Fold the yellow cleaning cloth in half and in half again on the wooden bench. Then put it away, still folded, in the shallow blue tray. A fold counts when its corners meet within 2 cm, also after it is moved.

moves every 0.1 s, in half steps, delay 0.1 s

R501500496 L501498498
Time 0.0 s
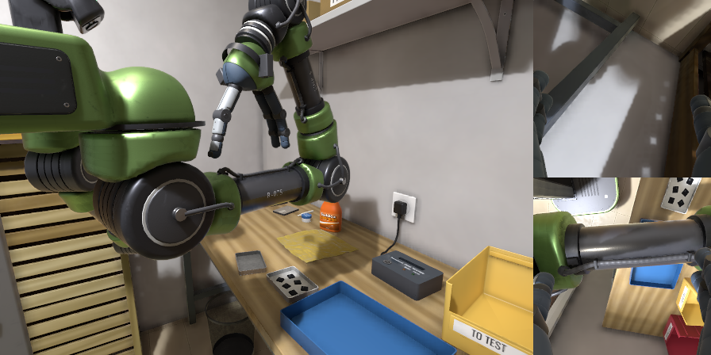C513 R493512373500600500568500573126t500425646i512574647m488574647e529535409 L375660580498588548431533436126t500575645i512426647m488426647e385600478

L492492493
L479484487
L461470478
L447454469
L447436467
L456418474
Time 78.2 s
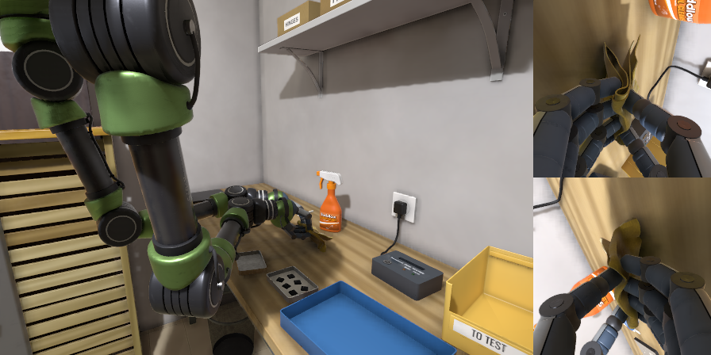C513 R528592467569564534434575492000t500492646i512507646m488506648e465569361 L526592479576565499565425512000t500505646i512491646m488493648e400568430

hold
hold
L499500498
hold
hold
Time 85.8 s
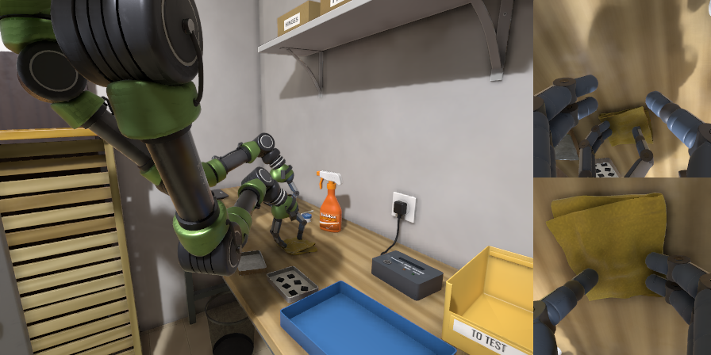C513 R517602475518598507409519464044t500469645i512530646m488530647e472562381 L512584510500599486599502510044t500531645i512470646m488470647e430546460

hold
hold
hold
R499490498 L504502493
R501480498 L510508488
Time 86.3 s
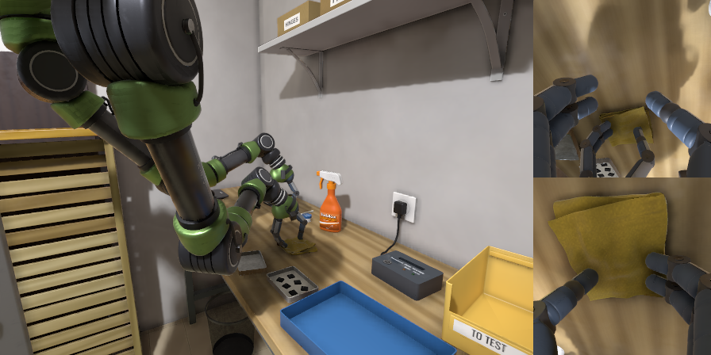C513 R518602475519598507408520465044t500469645i512530646m488530647e472562381 L512584510500599486599502510044t500531645i512470646m488470647e430546460

R512472495500496500500 L519514479502502499500
R528470492500490500500 L525520472506502500500
R549472484500484500500 L536526463511504497500
R565476478500478500500 L545532455513504498500
R577482475498474499500 L552536447516506496500
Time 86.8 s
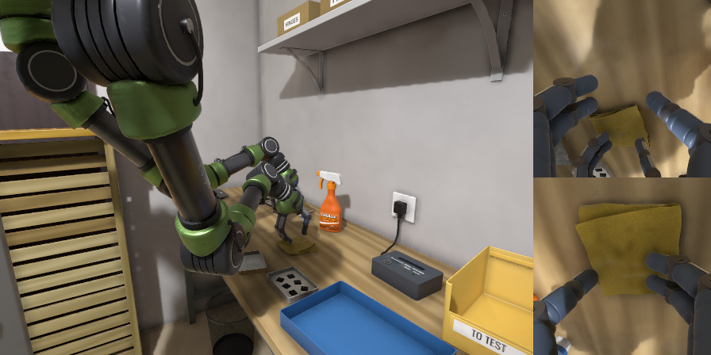C513 R523597474518598508410520460044t500469645i512530647m488530647e473562381 L517588505500599490600501509044t500531645i512470646m488470647e432546457

R581488475498472499500 L555536444518506497500
R578494476499472498500 L557536442518506497500
R574500477499474498500 L555536444518506497500
R558506482501480498500 L546534453514504496500
R542512486501486498500 L531532466509504497500
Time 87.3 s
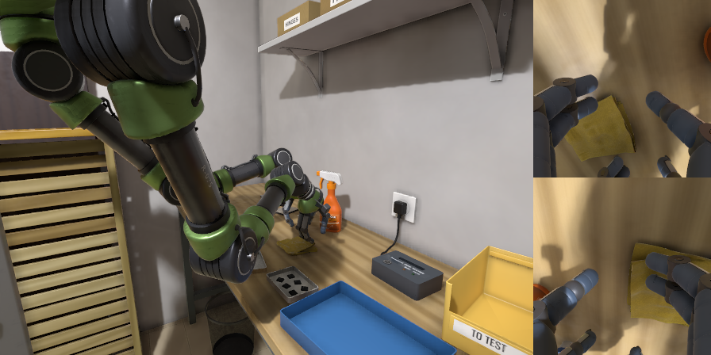C513 R538596469517598510420520444044t500469645i512530647m488530647e478562377 L528595495502600501600498505044t500531645i512470646m488470647e435548450

R523518492500490500500 L517528480
R512520495 L507526490
R502516499
hold
hold
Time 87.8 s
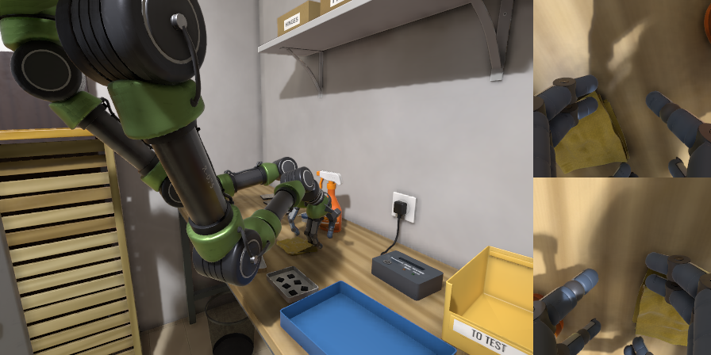C513 R543599468516598511423519439044t500469645i512530647m488530647e480563376 L532601491503600504600497503044t500531645i512470646m488470647e436548447

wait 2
R498504499 L499506498
R498510499501500498500 L499512498502500501500
R498514499 L497518495
R499514498 L497516495
R498510499 L497512495
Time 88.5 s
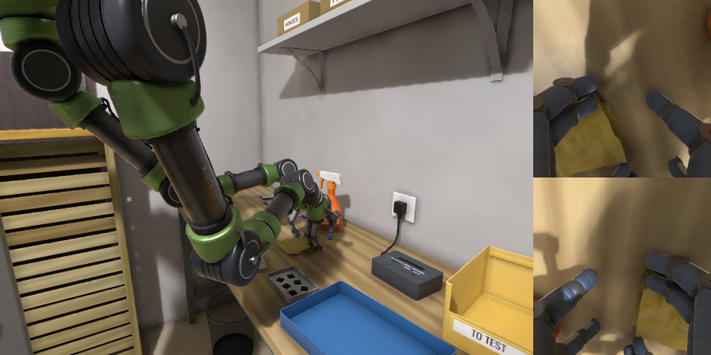C513 R543601468517598511423520439044t500469645i512530647m488530647e480563375 L532603491503600505600497503044t500531645i512470646m488470647e436548447

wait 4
R499500498 L498500499
hold
R499502498 L498502499
hold
hold
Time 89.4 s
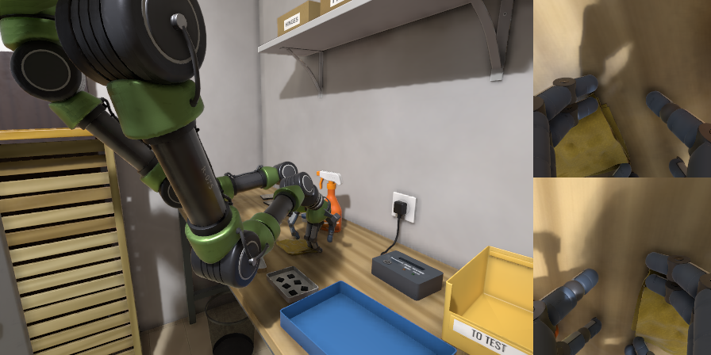C513 R543603468517598511423520439044t500469645i512530647m488530647e480563375 L532604491502600505600497503044t500531645i512470646m488470646e436548446

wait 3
R500500500 Lm500500501
Rm500501499 L501502498
R500502500 L502502499
L505502497
R498502499m500501500 L507502498
R498502499 L509502497m500501500
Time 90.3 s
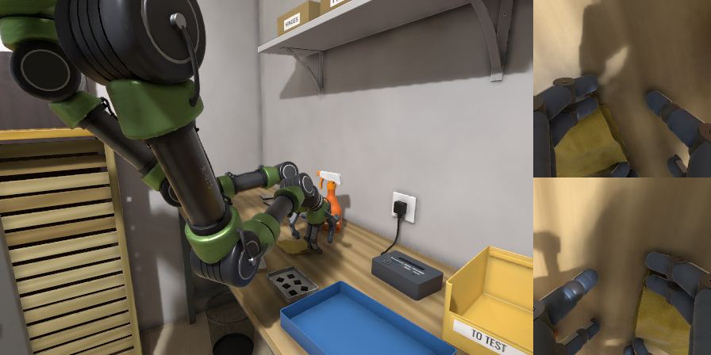C513 R543603468517598511423520439044t500469645i512530647m488530646e480563375 L532604491502600505600498503045t500531645i512470646m488469647e436548447

Rm500501501 L511502497
R499504498 L511502497m500502500
L509500497
hold
hold
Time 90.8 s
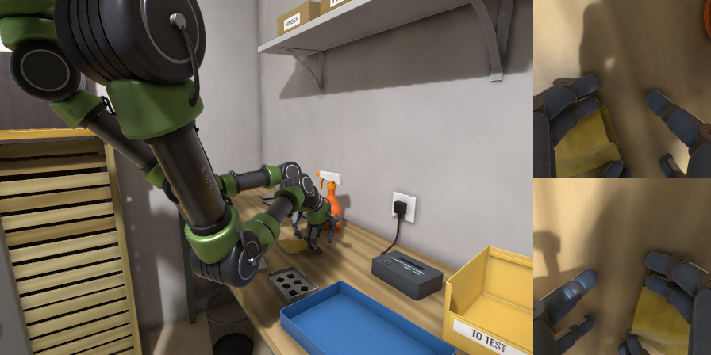C513 R543603468517598511423520439044t500469645i512530647m488529646e480563375 L534604490502600505600498503045t500531645i512470646m488470647e438546447

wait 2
Rm500502502
hold
L500502500
Rm500503501 L499502502
R500504500
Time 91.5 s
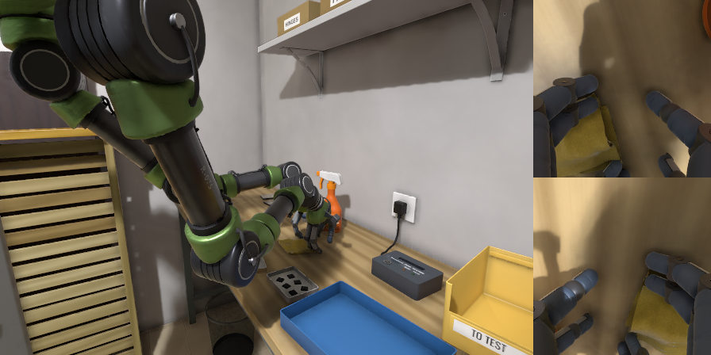C513 R543603468517598511423520439044t500469645i512530647m488529647e480563375 L535604490502600505600497503044t500531645i512470646m488470647e439546447

R500502500 L496502505
L496502507
Rm500503501 L496502507
L496502505
L497500503m500499500
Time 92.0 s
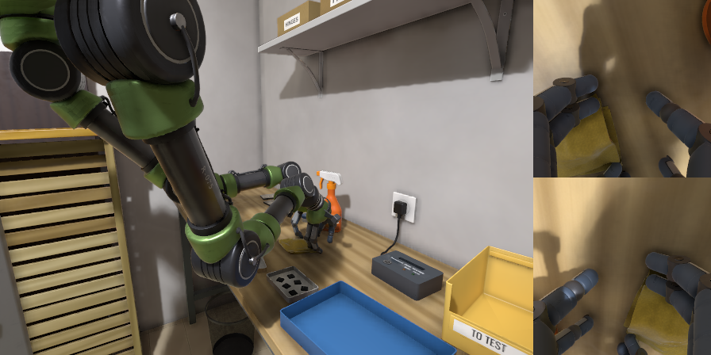C513 R543603468517598511423520439044t500469645i512530647m488530647e480563375 L534605491502600505600497503044t500531645i512470646m488472646e439546448

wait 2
Lm500498501
hold
Lm500497501
R499496498 L498496499
R499486498 L498492499
R496478499 L501486498501500498500
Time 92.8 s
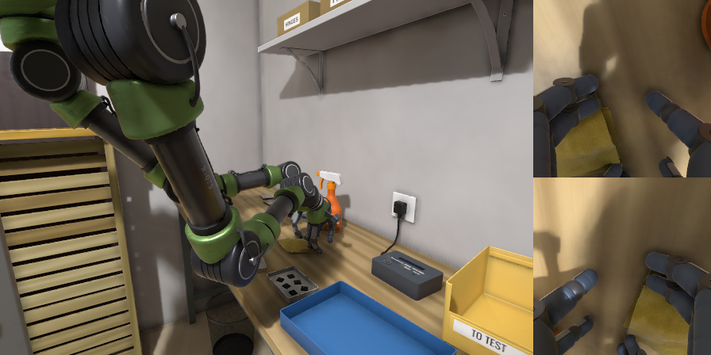C513 R543603468517598511423520439044t500469645i512530647m488530647e480563375 L534604492502600505600497503044t500531645i512470646m488471647e439546448

R491472501m500501500 L504482495m500498500
R483474507m500499499 L512482489501500496500m500500499
R477482514m500498499 L519488485500500494500m500501500
R475494520 L522496484m500501500
R475502520 L521506486
